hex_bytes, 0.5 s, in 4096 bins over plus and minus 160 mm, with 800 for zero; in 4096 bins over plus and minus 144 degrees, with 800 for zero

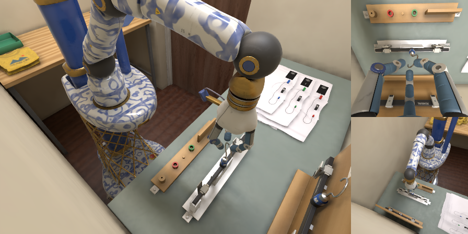R 128 421 281, 0 100 -1, 95 1 31, 21, tips 0 -18 146, 16 10 147, -16 9 147. Base. Camera 613, -1 75 66, 100 2 0

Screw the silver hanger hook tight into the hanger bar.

79A81C9008017FF583D9F800800800800800800800800800800800800
